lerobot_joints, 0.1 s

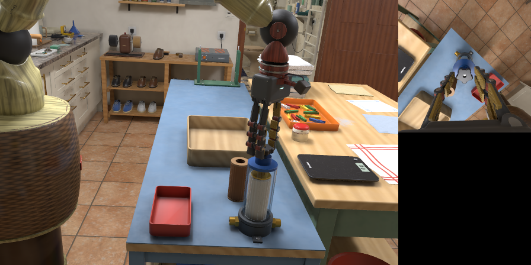R joints 31 34 23 66 0 57 -149, 645 -362 243, 0 0 -100, -88 -48 0, 54. Torso joints 302. Base. Camera 241 -1096 597, 28 88 -37, 96 -28 5
{"j1.pos": 30.5, "j2.pos": 33.7, "j3.pos": 22.6, "j4.pos": 65.7, "j5.pos": -0.1, "j6.pos": 57.4, "j7.pos": -148.9, "grip.pos": 41, "t1.pos": 301.7, "forward.pos": 0.0, "left.pos": 0.0, "turn_left.pos": 0.0}

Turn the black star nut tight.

{"j1.pos": 30.5, "j2.pos": 33.8, "j3.pos": 22.5, "j4.pos": 65.7, "j5.pos": 0.0, "j6.pos": 57.5, "j7.pos": -162.1, "grip.pos": 41, "t1.pos": 301.7, "forward.pos": 0.0, "left.pos": 0.0, "turn_left.pos": 0.0}
